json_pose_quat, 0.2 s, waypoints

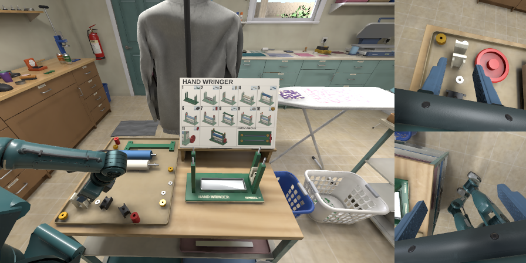R 337 -300 355, 0 0 -100, -69 -72 0, 110. L 260 497 93, -23 67 -71, 95 32 -1, 42. Base. Head 21 36. Camera 111 32 578, 75 29 -59, 36 -93 0
{"right": {"position": [0.337, -0.300, 0.355], "rotation": [0.000, 0.928, -0.373, 0.000], "gripper": 0.110}, "left": {"position": [0.260, 0.497, 0.093], "rotation": [0.311, -0.542, -0.749, -0.219], "gripper": 0.042}, "base": [0.000, 0.000, 0.000], "head": [0.373, 0.637]}

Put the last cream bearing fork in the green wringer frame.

{"right": {"position": [0.336, -0.300, 0.355]}, "left": {"position": [0.258, 0.500, 0.090]}}
